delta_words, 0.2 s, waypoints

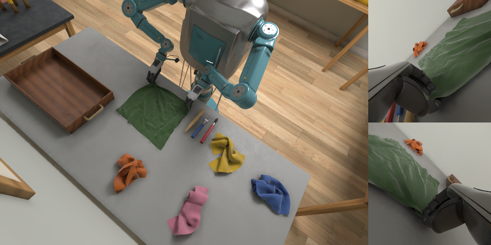R -74 968 805, -13 98 -17, -58 -21 -78, 0, tips 16 43 122, 21 56 124, 5 57 123. L 144 967 643, -12 98 -17, 58 21 79, 23, tips 15 -28 124, 21 -66 125, 4 -65 126. Base. Camera 1792, 10 87 48, 99 -12 0

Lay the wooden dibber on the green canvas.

R open 1t501505498i500495498m500499500 L right 11 up 3 away 11 tipaway 2 tipright 2 open 7t500503500i500497500m500497500 B500500500
